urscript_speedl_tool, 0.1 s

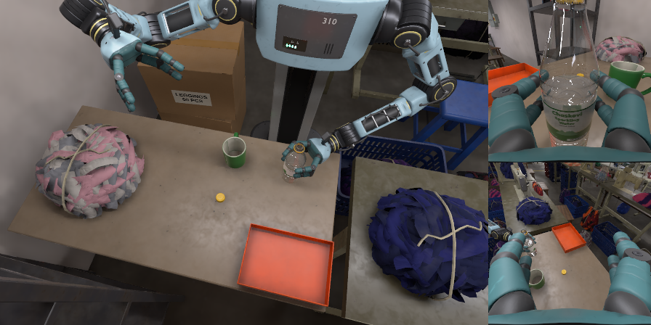R -203 465 418, 67 37 -64, -66 -10 -75, 112, tips 19 -66 131, 19 66 131, -19 66 131, -19 -66 131. L 136 809 395, -87 1 -48, -48 0 87, 53, tips 19 34 131, 19 -35 131, -19 -35 131, -19 35 131. Camera 914, -2 90 44, 100 2 0

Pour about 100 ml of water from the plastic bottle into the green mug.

speedl(in_tool([0.000, 0.000, 0.000, 0.00, 0.00, 0.00]), a=5) # right
rq_move(0) # right
set_thumb([0.000, 0.000, 0.000]) # right
set_index([0.000, 0.000, 0.000]) # right
set_middle([0.000, 0.000, 0.000]) # right
set_ring([0.000, 0.000, 0.000]) # right
speedl(in_tool([0.000, 0.000, 0.000, 0.00, 0.00, 0.00]), a=5) # left
rq_move(173) # left
set_thumb([0.000, -0.071, -0.019]) # left
set_index([0.000, 0.151, -0.034]) # left
set_middle([0.000, 0.147, -0.034]) # left
set_ring([0.000, -0.138, -0.035]) # left
